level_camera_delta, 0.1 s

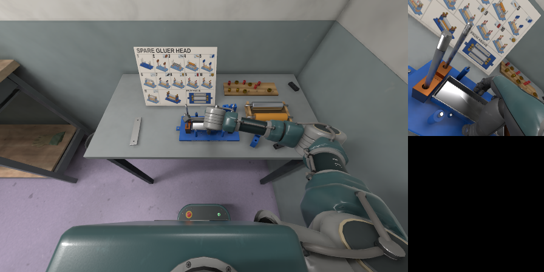R 23 570 397, 0 100 2, 2 -2 100, 72, tips 15 3 124, 24 90 125, 7 90 126, -10 39 65, -22 39 59. Base. Head 0 60. Camera 605, 0 86 50, 100 0 0

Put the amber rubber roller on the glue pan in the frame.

R500487500500500500501t500500500i500500500m500500500r500501501l500500500
